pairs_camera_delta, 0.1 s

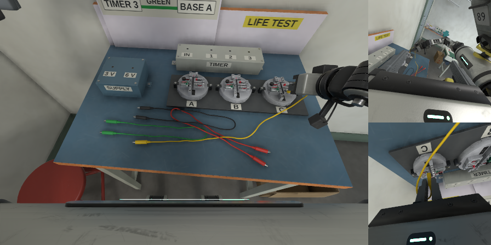R 330 -104 475, 5 -17 98, -100 -7 4, 10. L -171 -162 189, 100 6 5, -1 74 -67, 110. Base. Head 0 60. Camera 453, 0 -50 -87

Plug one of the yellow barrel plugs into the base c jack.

R: position x=+0 y=+1 z=+1 grip=-10 | base forward=+0 left=+0 turn_left=+0.0 | head pan=-0.1 tilt=-0.1
